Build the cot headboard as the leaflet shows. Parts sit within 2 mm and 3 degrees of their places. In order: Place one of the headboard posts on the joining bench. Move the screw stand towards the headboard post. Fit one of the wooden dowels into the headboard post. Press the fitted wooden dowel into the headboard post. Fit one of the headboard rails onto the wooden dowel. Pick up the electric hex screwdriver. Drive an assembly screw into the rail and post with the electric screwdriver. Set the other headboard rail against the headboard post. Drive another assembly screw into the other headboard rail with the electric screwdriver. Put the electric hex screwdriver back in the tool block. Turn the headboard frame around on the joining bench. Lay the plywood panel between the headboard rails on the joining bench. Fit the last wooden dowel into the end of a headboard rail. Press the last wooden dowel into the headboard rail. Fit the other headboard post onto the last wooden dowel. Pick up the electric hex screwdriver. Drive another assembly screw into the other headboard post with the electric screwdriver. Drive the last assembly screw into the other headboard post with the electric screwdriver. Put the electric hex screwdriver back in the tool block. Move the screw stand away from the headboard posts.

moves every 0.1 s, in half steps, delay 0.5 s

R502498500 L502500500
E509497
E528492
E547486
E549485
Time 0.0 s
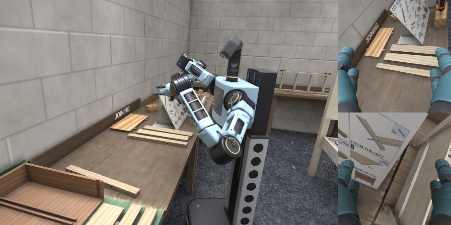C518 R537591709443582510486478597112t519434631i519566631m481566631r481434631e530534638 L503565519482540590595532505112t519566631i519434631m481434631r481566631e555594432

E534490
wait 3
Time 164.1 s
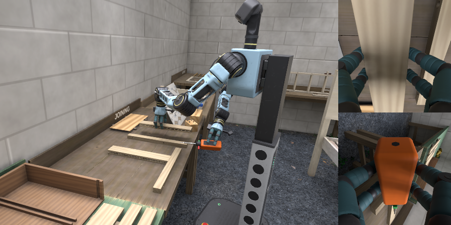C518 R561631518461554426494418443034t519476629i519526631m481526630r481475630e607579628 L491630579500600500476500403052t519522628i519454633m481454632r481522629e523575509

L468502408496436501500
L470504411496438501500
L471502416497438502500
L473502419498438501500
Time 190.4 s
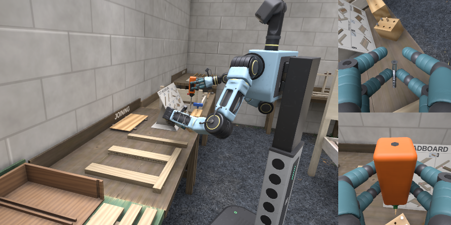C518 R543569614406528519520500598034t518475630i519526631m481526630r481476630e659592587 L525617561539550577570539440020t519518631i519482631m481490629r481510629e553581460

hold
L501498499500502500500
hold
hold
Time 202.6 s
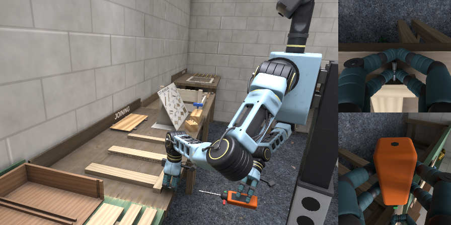C518 R575643425450555433483418445034t518475630i519526631m481526630r481476630e656592512 L507646445495600502470500405000t519509628i519495627m481490630r481510630e540572377

R454514517 L512430499498500497500t500531500i500469500m500470500r500530500
R444518521 L518412498497500492500m500476500
R440518522 L519418496496500491500t500513499r500515499
R440514522t500538482r500553452 L515446497497500492500
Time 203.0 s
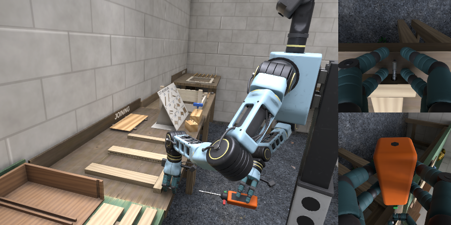C518 R575643425450555433483418445034t518475630i519526631m481526630r481476630e656592512 L507646445495600502470500405015t519516631i519484631m481483632r481517632e540572377

R441510521 L509472499
R446504520 Lr500501500
R447500519
R449498518e455496504
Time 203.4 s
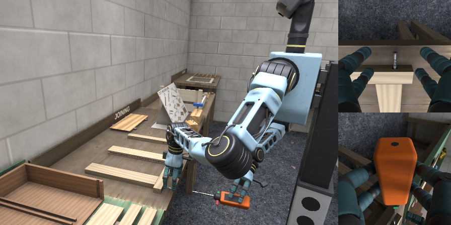C518 R567646427450555433483418445034t518475630i519526631m481526630r481476630e650593514 L508635445497600501470500405074t519546632i519456632m481456632r481544632e539569375

R459498514
R475498510
hold
hold
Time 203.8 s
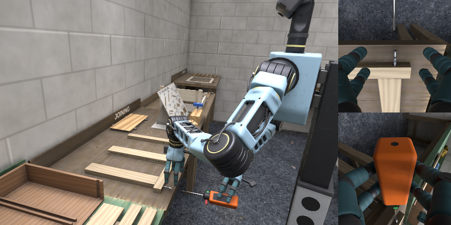C518 R557648430450555433483418445034t518475630i519526631m481526630r481475630e640593516 L510630444500600500470500405080t519548631i519453631m481452632r481548631e538567374

hold
hold
L492496506500476500500
L480492509500450500500
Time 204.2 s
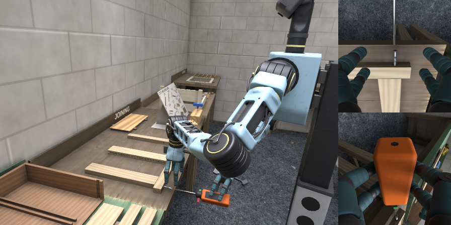C518 R551648432450555433483418445034t518475630i519526631m481526630r481475630e633592517 L510630444500600500470500405080t519548631i519453631m481452632r481548631e537567374

L472490512500432500500
L469488514500426500500
L469488514500424500500
L469488514500424500500
L467488515501422502500
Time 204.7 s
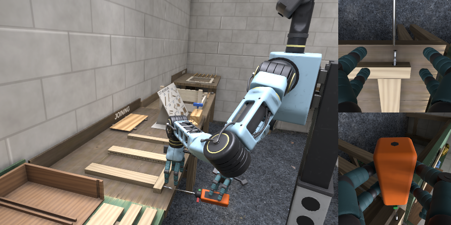C518 R551648432450555433483418445034t518475630i519526631m481526630r481475630e633592517 L509630445500600500476500403080t519548631i519453631m481452632r481548631e538568375

L467490515498422501500
L467492515501422502500e505526540
L469492514500424500500
L469494514501424502500
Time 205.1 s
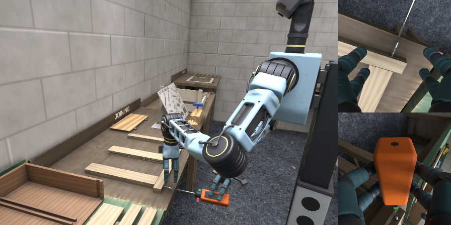C518 R551648433450555433483418445034t518475630i519526631m481526630r481475630e633592517 L504629446500600500512500401080t519548631i519453631m481452632r481548631e538570378

L467496513498424501500
L469496514498424501500
L467498513498422501500
L467498515501422502500
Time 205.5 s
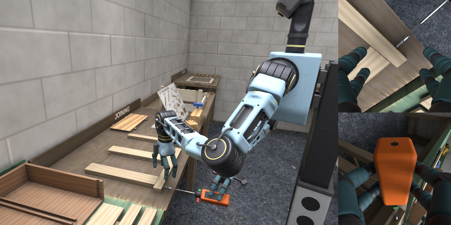C518 R551648432450555433483418445034t518475630i519526631m481526630r481475630e633592517 L498627449500600500553500415080t519548631i519453631m481452632r481548631e538574384

L467500515501422502500
L469502514501424502500
L469502514499424503500
L469504514498424501500
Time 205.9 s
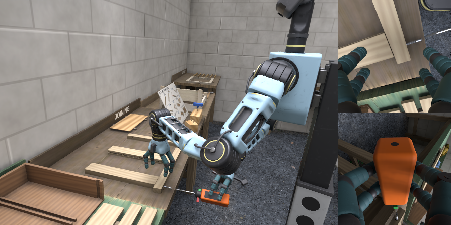C518 R551648432450555433483418445034t518475630i519526631m481526630r481475630e633592517 L493627451501600500584499445080t519548631i519453631m481452632r481548631e538578390

L467506515498424501500
L467508515501424502500
L467508515499422503500
L467508513499422503500
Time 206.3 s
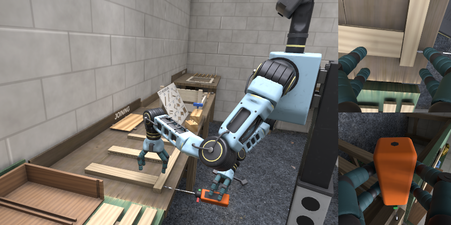C518 R551648432450555433483418445034t518475630i519526631m481526630r481475630e633592517 L487627453501600500599500486080t519548631i519453631m481452632r481548631e538580397

L469510514499424503500
L469512514501424502500
L469514514500424500500
L469516514500428500500
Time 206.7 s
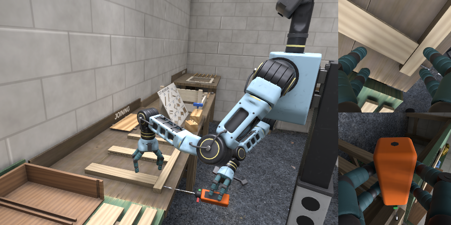C518 R551648433450555433483418445034t518475630i519526631m481526630r481475630e633592517 L481628456501600500596499528080t519548631i519453631m481452632r481548631e538581405

L472522512498432501500
L475534512499438503500
L480548509499448503500
L488562508499466503500
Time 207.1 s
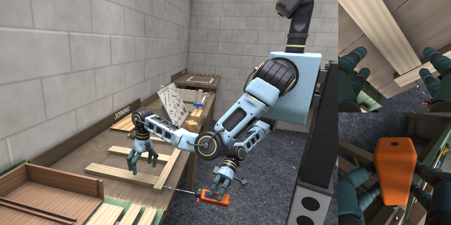C518 R551648432450555433483418445034t518475630i519526631m481526630r481475630e633592517 L475630458500600500575500566080t519548631i519453631m481452632r481548631e537580413

L495568503
L501550502
L503528501501498502500
hold
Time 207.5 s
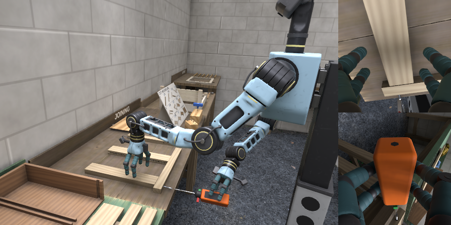C518 R551648433450555433483418445034t518475630i519526631m481526630r481475630e633592517 L470634460501600500543500590080t519548631i519453631m481452632r481548631e535578420

hold
hold
hold
Lt500488500i500512500m500511500r500488500
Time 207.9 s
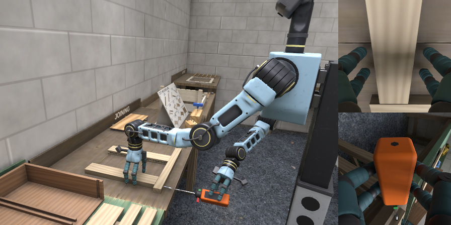C518 R551648433450555433483418445034t518475630i519526631m481526630r481475630e633592517 L468645461500600500529500596080t519548631i519453631m481452632r481548631e534577424

hold
Lt500488500i500512500m500510500r500488500
Lt500495500i500510500m500511500r500489500
Lt500495500i500499500m500504500r500495500
Lt500499500i500501500m500501500r500499500
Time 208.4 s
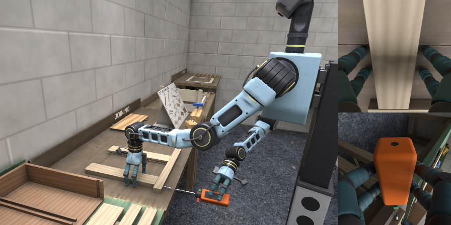C518 R551648432450555433483418445034t518475630i519526631m481526630r481475630e633592517 L468646461500600500529500596080t519548631i519453631m481452632r481548631e534577424

Lt500481496i500528493m500526493r500473493
Lt500465488i500552476m500551477r500450477
Lt500455478i500562458m500562459r500439459
hold
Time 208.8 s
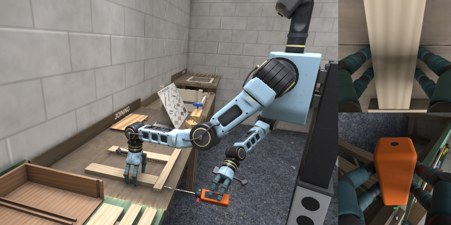C518 R551648432450555433483418445034t518475630i519526631m481526630r481475630e633592517 L468646461500600500529500596057t519536631i519463631m481463632r481536631e534577424

Lt500457479r500441460
hold
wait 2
Rt501538480
L503496501
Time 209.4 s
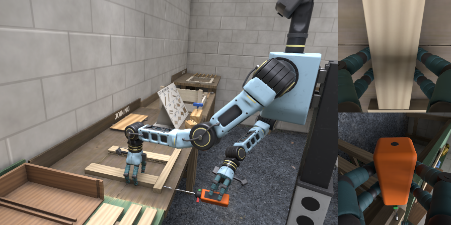C518 R551648433450555433483418445034t518475630i519526631m481526630r481475630e633592517 L468646461500600500529500596052t519532630i519464631m481465631r481533631e534577424

hold
hold
L503494498
hold
L503496498
L503496498
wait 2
L503496501
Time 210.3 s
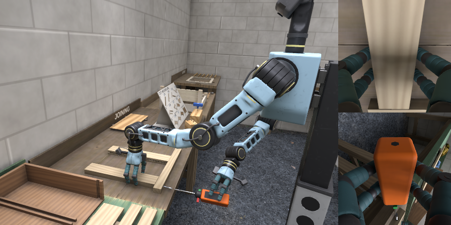C518 R551648433450555433483418445034t519475630i519526631m481526630r481475630e633592517 L468646460500600500529500596052t519532630i519464631m481465631r481533631e534577424

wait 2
R494498502
R486498505500498500500
R482496505
R485496506
R487496506
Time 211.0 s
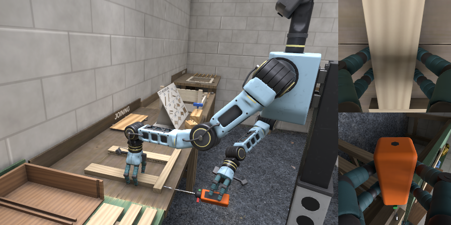C518 R551648433450555433483418445034t519475630i519526631m481526630r481475630e633592517 L468646460500600500529500596052t519532630i519464631m481465631r481533631e534577423

R487496506
R487494506
R487494506
R491494504
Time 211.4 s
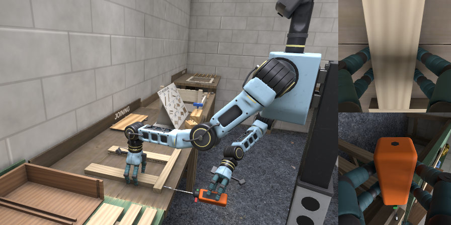C518 R548648433451555433484418445034t519475630i519526631m481526630r481475630e630591517 L468646460500600500529500596052t519532630i519464631m481465631r481533631e534577423

R494496502
R498496501
R499496503
R501498504
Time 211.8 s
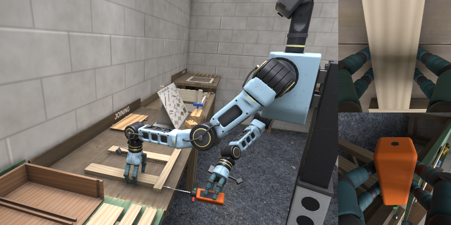C518 R546647434451555433484418445034t519475630i519526631m481526630r481475630e628591518 L468646460500600500529500596052t519532630i519464631m481465631r481533631e534577423

hold
R498498504 L506498501
L507498500
R497498502 L509500499
R495496503 L512500499
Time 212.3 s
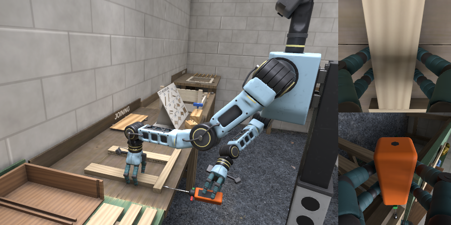C518 R544647434451555432484418445034t519475630i519526631m481526630r481475630e626590518 L468646460500600500529500596052t519532630i519464631m481465631r481533631e534577423

R492496503 L513502498
R491496504
R489496505
hold
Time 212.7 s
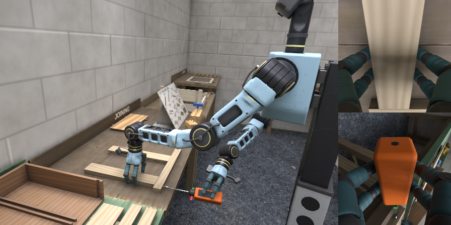C518 R544647434451555432484418445034t519475630i519526631m481526630r481475630e626590518 L468646460500600500529500596052t519532630i519464631m481465631r481533631e534577423

Rt499539476i500445455m500445456r500553457
R487494506
hold
hold
